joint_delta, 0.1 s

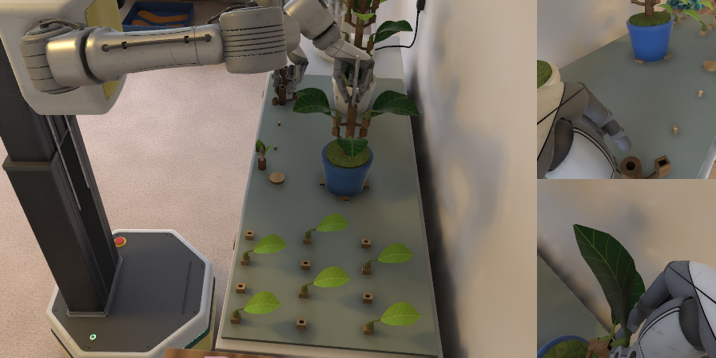R joints 99 36 -100 107 57 -80 94, 677 -31 252, 3 -26 -96, 100 1 3, 0, tips 17 39 133, 18 61 136, 7 48 69, -11 46 60. L joints 43 79 -67 113 111 -31 -10, 515 287 72, -30 -36 -89, -77 64 0, 23, tips 14 -23 134, 17 -78 136, 7 -47 80, -11 -43 71. Torso joints 762. Base. Camera 509 -1104 998, -2 73 -68, 100 2 -1

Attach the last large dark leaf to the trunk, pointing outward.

Rt501506498i501493498m500499500r500500501 L501499497500495501503498t501498500i500503500m500500500r500500500 B500500500
